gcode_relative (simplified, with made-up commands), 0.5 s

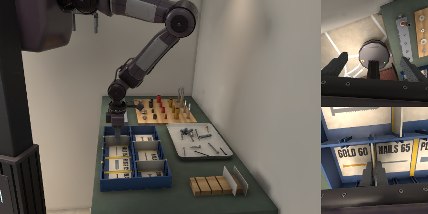R 135 -296 33, 0 0 -100, -92 -39 0, 7. L 511 35 396, 0 0 -100, 0 -100 0, 110. Base. Camera -765 -666 571, 90 20 -37, 24 -97 6

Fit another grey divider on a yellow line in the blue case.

T1 G91 G1 X0.8 Y-0.2 Z15.3 A0.1 B0.1 C0.0 S17.7
